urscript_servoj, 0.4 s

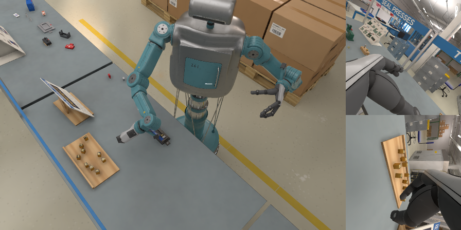R joints 59 19 -55 68 -2 -111 44, 556 -327 87, -38 -55 -74, 82 -57 -1, 17, tips 15 24 124, 15 69 126, 6 44 74. L joints 1 52 36 139 78 -61 88, 417 280 384, 39 -89 -25, -90 -42 8, 96, tips 15 12 123, 21 -106 124, 4 -106 125. Torso joints 357. Base. Camera 1235 64 1251, -60 -12 -79, -23 97 3
servoj([1.0353, 0.3325, -0.9536, 1.1818, -0.0291, -1.9309, 0.7603]) # right
rq_move(209) # right
set_thumb([0.015, 0.024, 0.124]) # right
set_index([0.015, 0.069, 0.126]) # right
set_middle([0.006, 0.044, 0.074]) # right
servoj([0.0255, 0.9149, 0.6280, 2.4216, 1.3665, -1.0645, 1.5309]) # left
rq_move(0) # left
set_thumb([0.015, 0.012, 0.123]) # left
set_index([0.021, -0.106, 0.124]) # left
set_middle([0.004, -0.106, 0.125]) # left
set_torso([0.357])
set_base([0.000, 0.000, 0.0000])

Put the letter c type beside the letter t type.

servoj([1.0364, 0.3289, -0.9560, 1.1834, -0.0313, -1.9367, 0.7613]) # right
rq_move(210) # right
set_index([0.015, 0.068, 0.126]) # right
servoj([0.0192, 0.9086, 0.6388, 2.4161, 1.3766, -1.0668, 1.5174]) # left
set_base([0.031, -0.065, 0.0003])
